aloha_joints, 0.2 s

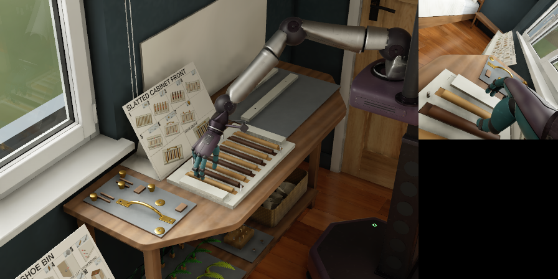R joints -24 86 44 58 -28 20 -42, 482 528 69, 1 2 -100, 7 100 2, 61, tips 15 9 124, 24 85 125, 6 85 125, -10 41 61, -22 40 55. Torso joints 796. Base. Camera -543 1997 1382, 48 -69 -55, -83 -56 -1
[-0.410, 1.501, 0.763, 1.006, -0.481, 0.354, -0.733, 0.63, 0.015, 0.009, 0.124, 0.024, 0.085, 0.125, 0.006, 0.085, 0.125, -0.010, 0.041, 0.061, -0.022, 0.040, 0.055, 0.796, 0.000, 0.000, 0.000]

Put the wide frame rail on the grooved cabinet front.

[-0.298, 1.393, 0.662, 1.228, -0.457, 0.201, -0.624, 0.64, 0.015, 0.008, 0.124, 0.024, 0.085, 0.125, 0.006, 0.085, 0.125, -0.010, 0.039, 0.064, -0.022, 0.041, 0.057, 0.796, 0.000, 0.000, 0.000]
